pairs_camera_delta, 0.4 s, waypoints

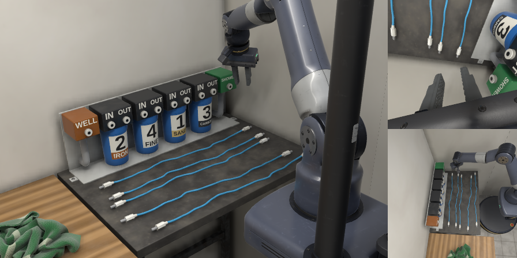R 164 -162 1534, 16 74 65, -92 -13 38, 29. Base. Camera 1557, -4 -90 -43

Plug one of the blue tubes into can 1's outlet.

position x=+26 y=+64 z=+100 rotation rx=+5.3 ry=+17.5 rz=+5.2 | base forward=+0 left=+0 turn_left=+0.0
